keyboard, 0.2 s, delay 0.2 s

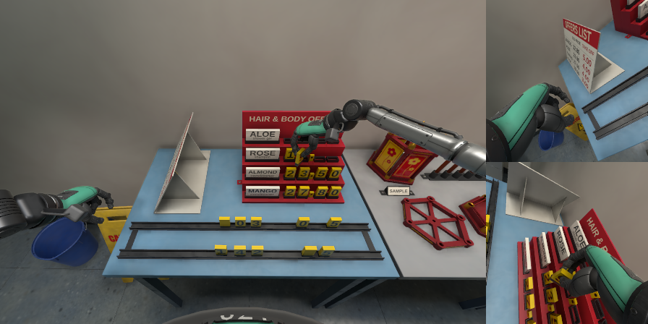R 194 455 483, 0 100 0, -77 0 64, 6, tips 16 38 123, 24 59 125, 6 59 125, -10 43 56, -22 42 51. L -378 481 263, 0 100 0, 0 0 -100, 5, tips 15 -39 124, 21 -82 125, 6 -37 72, -10 -40 66, -22 -39 60. Base. Head 0 46. Camera 668, 0 72 69, 100 0 0

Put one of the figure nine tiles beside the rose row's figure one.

R> d10 r14 w17 e14 x6 thumb -1 -2 1 L> x1
